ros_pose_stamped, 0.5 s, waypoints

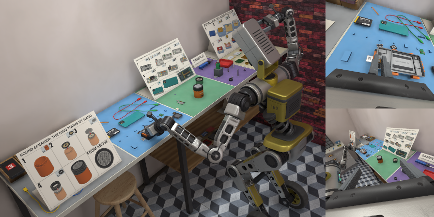R 325 -287 365, 47 82 -34, 87 -50 0, 110. L 394 583 53, 82 7 -57, 9 -100 0, 9. Base. Camera -895 1369 1125, 69 -49 -53, -64 -76 -13
right_pose: {position: {x: 0.3252, y: -0.2866, z: 0.3649}, orientation: {x: -0.708, y: -0.409, z: -0.499, w: 0.288}}
right_gripper: {position: 0.1100}
left_pose: {position: {x: 0.3940, y: 0.5834, z: 0.0527}, orientation: {x: -0.886, y: -0.038, z: -0.462, w: 0.021}}
left_gripper: {position: 0.0092}
base: {forward: 0.0000, left: 0.0000, turn_left: 0.000}

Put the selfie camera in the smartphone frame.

left_pose: {position: {x: 0.3940, y: 0.5837, z: 0.0477}, orientation: {x: -0.886, y: -0.037, z: -0.461, w: 0.021}}
left_gripper: {position: 0.0242}
